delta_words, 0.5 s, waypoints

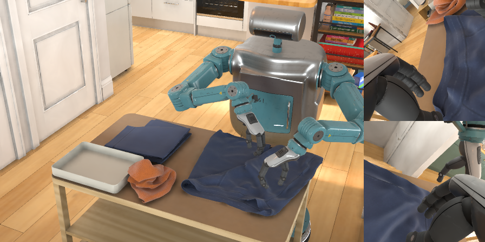R 263 897 1462, 0 100 -1, 47 -1 -88, 36, tips 15 22 125, 21 72 126, 4 72 125. L 306 924 1286, -3 100 -7, 98 4 21, 37, tips 15 -21 124, 21 -73 125, 4 -73 125. Base. Camera 1829, 0 47 88, 100 0 0

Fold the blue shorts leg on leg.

R right 183 down 40 away 52 ccw 23 open 1t500500500i500500500m500500500 L left 3 down 23 away 12 tipnear 4 cw 23 tipright 1 open 1t500500500i500501500m500500500 B500500500
